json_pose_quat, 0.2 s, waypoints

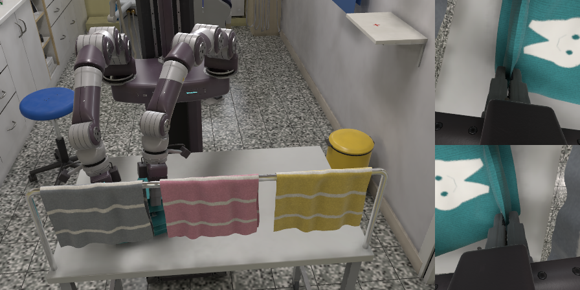R 639 -179 916, 16 18 -97, 96 20 20, 7. L 614 -67 912, 21 -9 -97, -96 -20 -19, 8. Base. Camera 1500 10 1696, -82 9 -57, 12 99 -1
{"right": {"position": [0.639, -0.179, 0.916], "rotation": [0.006, 0.620, 0.775, 0.122], "gripper": 0.007}, "left": {"position": [0.614, -0.067, 0.912], "rotation": [0.034, -0.768, 0.630, -0.112], "gripper": 0.008}, "base": [0.000, 0.000, 0.000]}

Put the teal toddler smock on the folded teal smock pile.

{"right": {"position": [0.646, -0.178, 0.904], "rotation": [0.010, 0.620, 0.775, 0.126], "gripper": 0.005}, "left": {"position": [0.620, -0.065, 0.899], "rotation": [0.037, -0.767, 0.630, -0.117], "gripper": 0.004}}
